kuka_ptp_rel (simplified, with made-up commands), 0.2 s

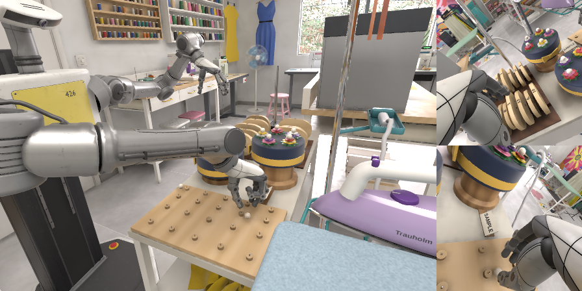R joints 87 35 -86 75 -97 43 -158, 689 47 64, -1 0 -100, 75 66 -1, 22, tips 15 32 134, 25 70 136, 7 69 136, -11 43 71. L joints -10 78 50 114 -94 96 -168, 403 502 270, 0 0 -100, -100 0 0, 104, tips 9 10 133, 25 -112 135, 6 -113 135, -11 -113 131. Torso joints 581. Base. Camera 831 -468 452, -36 85 -38, 93 37 -5

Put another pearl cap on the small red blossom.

R: PTP_REL {A1 -0.87, A2 -0.11, A3 -0.10, A4 -0.57, A5 -0.05, A6 -0.76, A7 -1.07}
R: GRIP(22.0)
